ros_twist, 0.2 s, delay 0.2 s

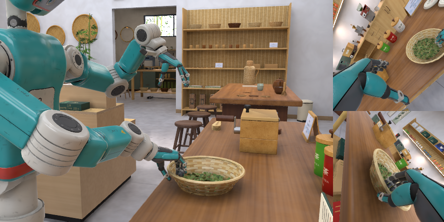R 344 143 834, 25 24 -94, 67 65 34, 16, tips 10 17 82, 14 43 83, 3 43 83, -8 43 80, -18 49 73. L 296 309 1040, 0 0 -100, -100 0 0, 63, tips 10 8 81, 14 -69 82, 3 -70 83, -8 -70 80, -19 -69 68. Camera 532 -556 1111, -28 95 -16, 96 28 0

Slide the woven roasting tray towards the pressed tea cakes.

right_twist: {linear: {x: 0.000, y: 0.000, z: 0.000}, angular: {x: 0.00, y: 0.00, z: 0.00}}
right_gripper: {position: 0.000}
right_thumb: {thumb_x: 0.000, thumb_y: 0.014, thumb_z: 0.000}
right_index: {index_x: 0.000, index_y: -0.015, index_z: 0.001}
right_middle: {middle_x: 0.000, middle_y: -0.015, middle_z: 0.000}
right_ring: {ring_x: 0.000, ring_y: -0.017, ring_z: 0.000}
right_little: {little_x: 0.000, little_y: -0.016, little_z: 0.000}
left_twist: {linear: {x: 0.000, y: 0.000, z: 0.000}, angular: {x: 0.00, y: 0.00, z: 0.00}}
left_gripper: {position: 0.063}
left_thumb: {thumb_x: 0.000, thumb_y: 0.000, thumb_z: 0.000}
left_index: {index_x: 0.000, index_y: 0.000, index_z: 0.000}
left_middle: {middle_x: 0.000, middle_y: 0.000, middle_z: 0.000}
left_ring: {ring_x: 0.000, ring_y: 0.000, ring_z: 0.000}
left_little: {little_x: 0.000, little_y: 0.000, little_z: 0.000}
